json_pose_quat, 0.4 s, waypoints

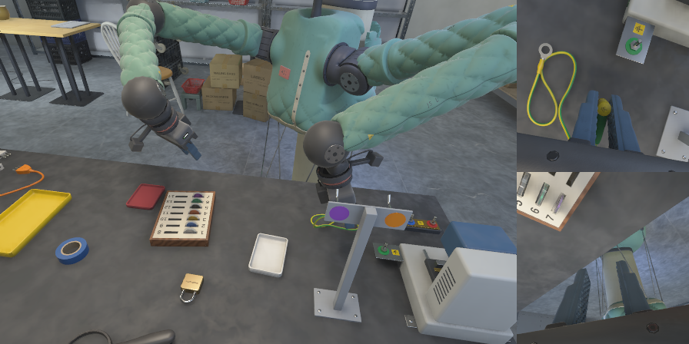R 725 163 137, -49 -7 -87, 15 -99 0, 31. L 572 564 93, -28 27 -92, 70 71 0, 13. Camera 1054 768 560, -56 -59 -58, -74 67 4
{"right": {"position": [0.725, 0.163, 0.137], "rotation": [0.019, 0.964, 0.072, -0.257], "gripper": 0.031}, "left": {"position": [0.572, 0.564, 0.093], "rotation": [0.183, -0.372, -0.907, -0.075], "gripper": 0.013}}

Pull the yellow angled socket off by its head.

{"right": {"position": [0.725, 0.162, 0.138], "rotation": [0.019, 0.964, 0.072, -0.256]}, "left": {"position": [0.630, 0.432, 0.060], "rotation": [0.182, -0.308, -0.932, -0.062], "gripper": 0.000}}
